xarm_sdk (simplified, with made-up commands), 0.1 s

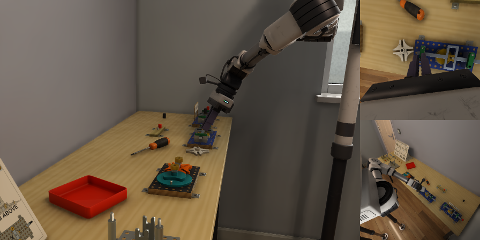R 538 207 71, 36 28 -89, 60 -80 -1, 8. Base. Camera 108 1233 350, 45 -87 -23, -89 -46 3
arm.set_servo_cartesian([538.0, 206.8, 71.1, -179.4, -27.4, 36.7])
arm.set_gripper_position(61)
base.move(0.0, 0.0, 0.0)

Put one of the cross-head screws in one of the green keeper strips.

arm.set_servo_cartesian([537.7, 205.8, 68.4, -179.4, -27.4, 36.7])
arm.set_gripper_position(3)
base.move(-0.3, 0.2, 0.0)
